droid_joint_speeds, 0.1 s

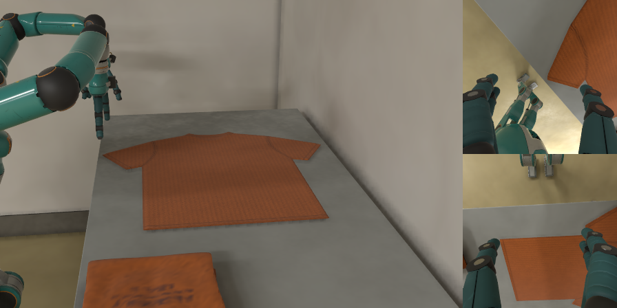R joints 131 50 -71 101 112 -98 -7, 438 -31 228, 0 0 -100, 0 100 0, 126, tips 0 -75 146, 12 74 147, -12 74 147. L joints 66 114 -30 110 -61 86 -15, 414 400 183, 4 -14 -99, 76 -64 12, 126, tips 0 75 145, 12 -74 147, -12 -74 147. Torso joints 388. Base. Camera 566 -1582 763, 14 92 -38, 99 -14 1

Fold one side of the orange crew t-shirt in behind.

[0.00, 0.00, 0.00, -0.01, 0.00, 0.00, -0.01, 0.00, 0.000, 0.000, 0.000, 0.000, 0.000, 0.000, 0.000, 0.000, 0.000, -0.08, -0.28, 0.04, -0.01, -0.09, -0.02, 0.76, 0.00, 0.000, 0.000, 0.000, 0.000, 0.000, 0.000, 0.000, 0.000, 0.000, -0.001, 0.000, 0.000, 0.00]
